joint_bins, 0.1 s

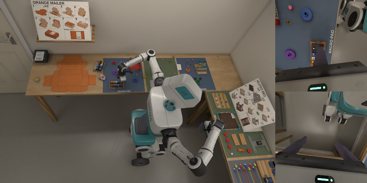R joints -11 136 44 121 -38 86 -128, 303 -217 1064, 0 0 -100, 0 100 0, 128. L joints 102 94 76 119 -91 -92 -21, -254 404 852, 0 0 -100, 20 -98 0, 0. Torso joints 277. Base. Camera -340 -582 2394, 13 50 -86, 99 -9 10

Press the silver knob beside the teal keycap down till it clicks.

128 128 128 128 128 128 128 255 130 128 130 127 130 131 129 0 128 128 128 128
